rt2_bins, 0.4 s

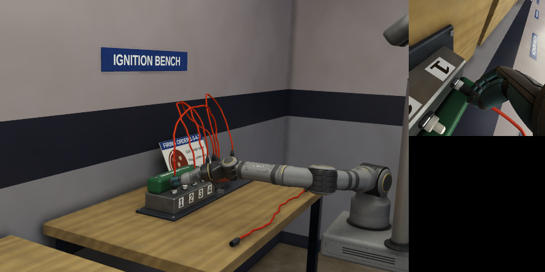R 687 278 119, 89 -32 -31, 34 94 0, 13, tips 13 27 104, 17 53 106, 4 53 106. Base. Camera -188 1631 556, 48 -86 -16, -87 -50 3

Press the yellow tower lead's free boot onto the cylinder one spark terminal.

0 128 128 128 128 128 128 188 128 124 128 127 133 128 128 132 128 128 128 128
